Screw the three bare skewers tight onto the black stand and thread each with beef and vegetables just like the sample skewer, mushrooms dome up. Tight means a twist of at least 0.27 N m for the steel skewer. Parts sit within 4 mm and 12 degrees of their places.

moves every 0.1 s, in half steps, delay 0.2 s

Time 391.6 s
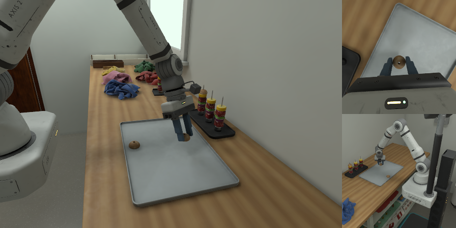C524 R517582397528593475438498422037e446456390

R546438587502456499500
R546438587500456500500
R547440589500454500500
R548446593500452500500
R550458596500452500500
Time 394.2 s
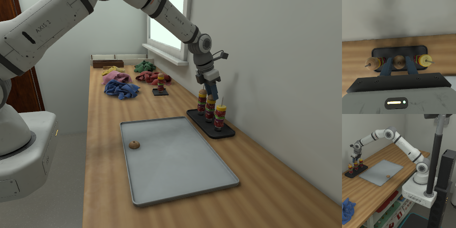C524 R549569456535593512535498406038e456472407

hold
hold
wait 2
R492480497
R482460492500502500500
R461446479500518500500
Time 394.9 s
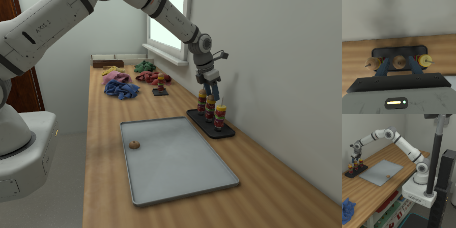C524 R549569456535593512535498406054e456472407

R444450464500540500500
R435478453500562500500
R433510447500576500500
R434530445500582500500
R434530445500584500500
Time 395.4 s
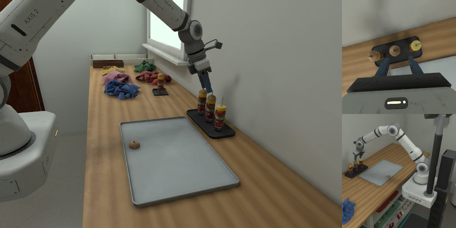C524 R537559448538593500503499400054e445460403

R432528444498586501500
R430530444499586503500
R431532446501584502500
R429530447500584500500
R429528447498584501500
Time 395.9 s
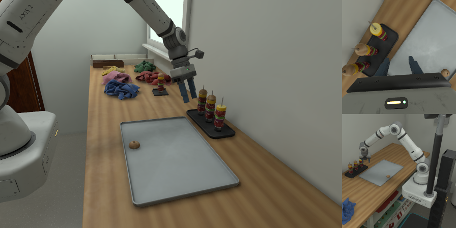C524 R519567433527593474434499425054e441458404

R428530450499584503500
R428530450501584502500
R428528450500584500500
R427528452500584500500
R427530454501584502500
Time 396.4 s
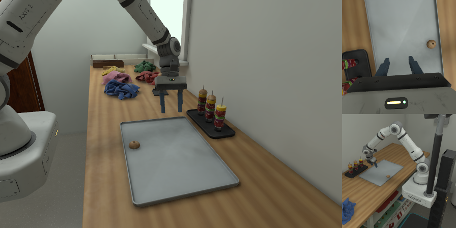C524 R501575420503593463400499491054e442458403

R427530454501584502500
R427530454498582501500
R425536453500574500500
R427540454501562502500
R444534462501540502500
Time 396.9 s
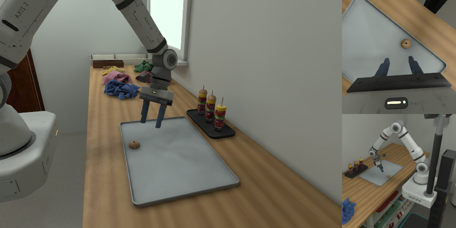C524 R481582408476593470421500561054e443456396

R462524476500520500500
R483512490
R494502496
hold
hold
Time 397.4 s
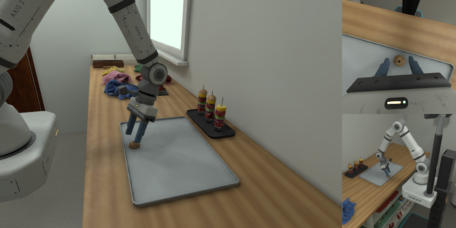C524 R470589401470593478439499579054e444455393

hold
R500518500
R500534500
R500538500
R499530498
R499516498500500500500
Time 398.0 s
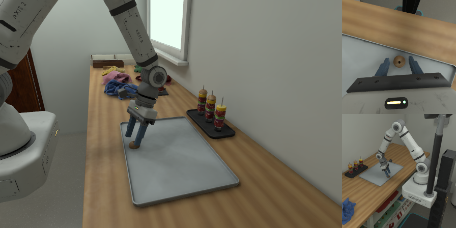C524 R471593401470593477439499579054e447458395

hold
hold
R500500500500500500497
hold
hold
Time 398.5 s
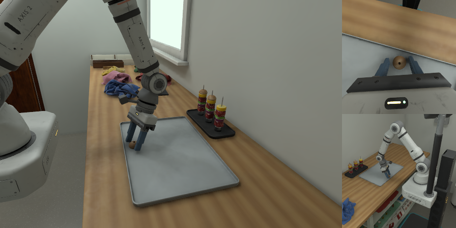C524 R470596401469593477439499579054e449460396

R500498500500500500497
hold
R500500500500500500497
hold
R500500500500500500497
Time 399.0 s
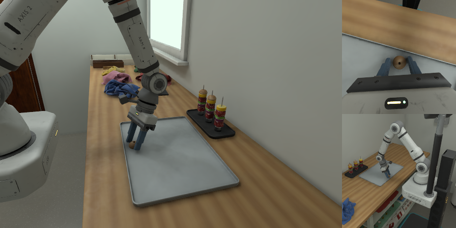C524 R471596401469592477439499579045e449460396

hold
R500498500500500500497
hold
R500500500500500500497
hold
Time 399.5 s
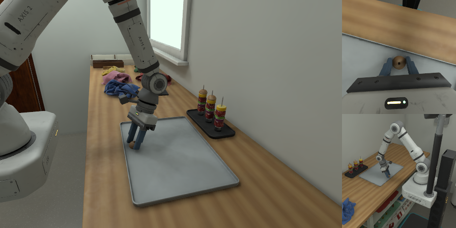C524 R471596401469592477439499579038e449460396

R500500500500500500497
hold
R498500501500500500497
hold
R499500498500500500497
hold
R500496500
R503478501500498500500
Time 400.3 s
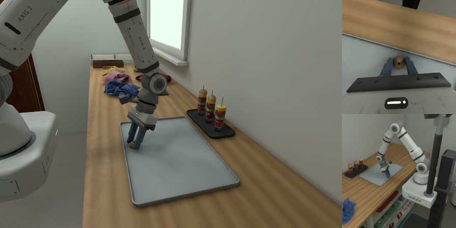C524 R470597401469592477439499579036e449460396

R510456504500490500500
R534442510500468500500
R560438519500444500500
R575442526500430500500
R579448528500426500500
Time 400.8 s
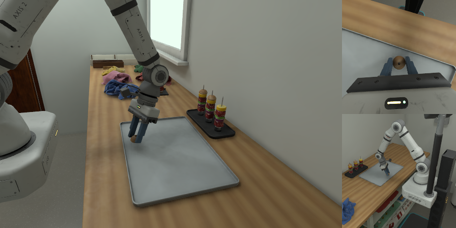C524 R475587402473593473427499569036e443456395

R579454528500426500500
R581456530500426500497
R581454530499424498500
R581454530499424498500
R580454532499426498500
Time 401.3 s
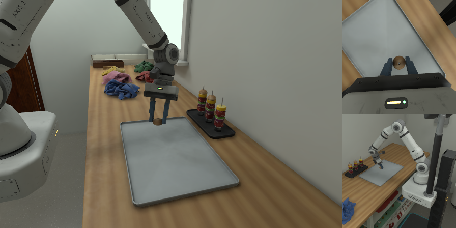C524 R494576409492593463401498516036e441455398

R581454534500426500500
R581454534500424500500
R581454534499424498500
R579460535499424498500
R580466537500426500500
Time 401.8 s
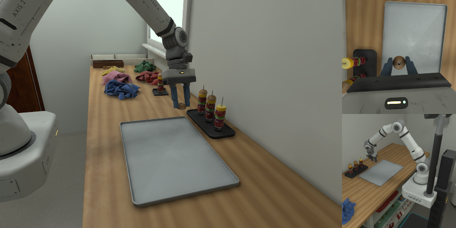C524 R517563418519593468417498444035e440455398

R578476537500426500500
R578482537500424500500
R576490538502424499500
R575496536502426499500
R573500535502428499500
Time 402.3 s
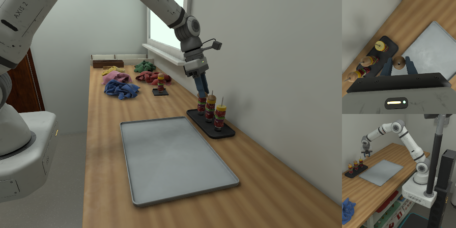C524 R538555428535593487470498405035e446458397

R566502534500432500500
R550502527499448498500
R533502517501466497500
R515500509502482499500
hold
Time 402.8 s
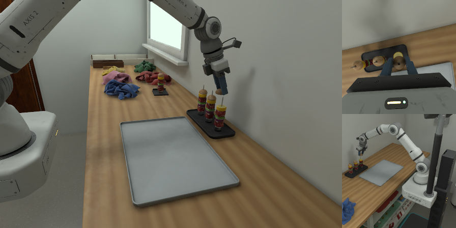C524 R554556436536593507525498403035e455465397

hold
hold
hold
R502512499
R503526501
R503542501
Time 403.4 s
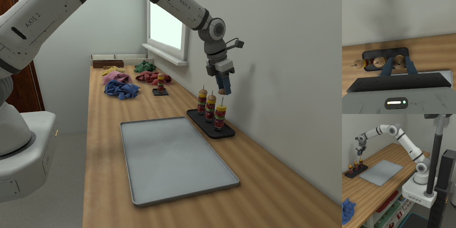C524 R555556437536593510530498405035e455466396

R501550502
R500548500
R500538500
R498520501500500500497
R498506501500500500519
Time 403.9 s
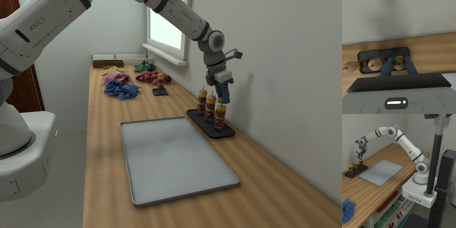C524 R556566437536593510530498405035e458470398

hold
hold
hold
hold
hold
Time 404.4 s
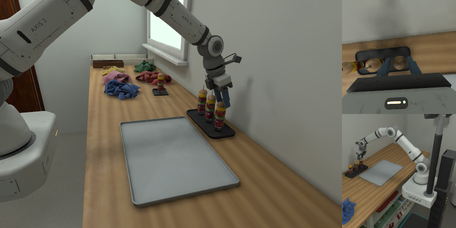C524 R556569437536593510530498405054e459471398

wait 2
R492480497500504500500
R482458492500508500500
R462430485499512503500
R443418478499518507500
R426422467498522512500
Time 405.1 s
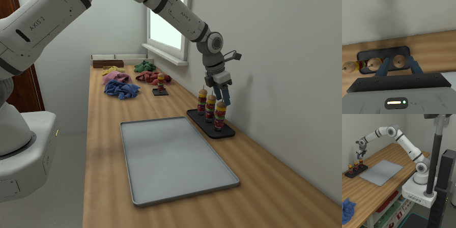C524 R553563436536593508527498404054e454465397

R412434460499524518500
R409444457498524520500
R415448461498522520500
R434462471498516516500
R457474479500510511500
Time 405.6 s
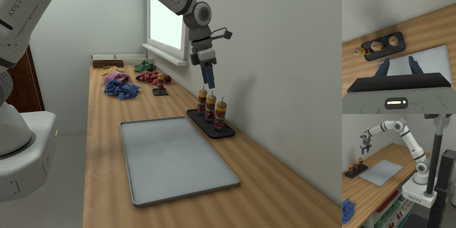C524 R533545427525597501508499400054e439451390

R478488489
R492496497499502503500
hold
hold
hold
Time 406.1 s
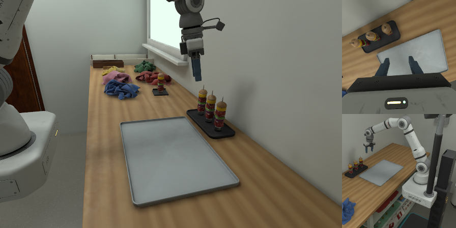C524 R525540424519598500501499400054e435448388

hold
hold
hold
hold
hold
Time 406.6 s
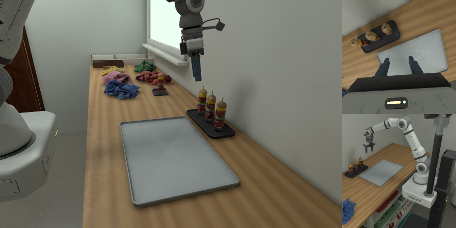C524 R525540424519598499501499400054e435449388

hold
hold
hold
hold
hold
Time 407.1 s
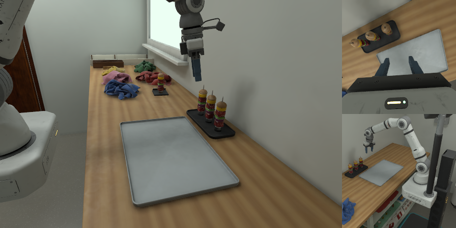C524 R525540424519598499501499400054e435449388

done
